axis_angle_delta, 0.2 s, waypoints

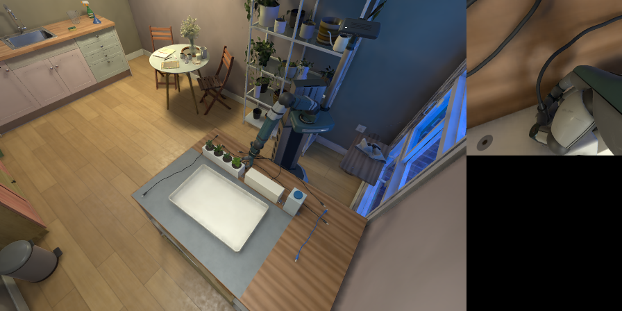R 307 -541 855, 0 -88 -48, 38 44 -81, 2, tips 18 34 106, 18 58 109, 6 45 63. Base. Camera 1271 -690 2159, -63 6 -77, 8 100 2

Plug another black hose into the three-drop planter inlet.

position: -0.3 0.2 0.0; rotation: -0.51 -0.34 -0.79 0.1; gripper: 0.0; thumb: 0.0 1.5 -0.7; index: 0.4 -1.8 -1.2; middle: 0.0 0.0 0.0
base: 0.0 0.0 0.0
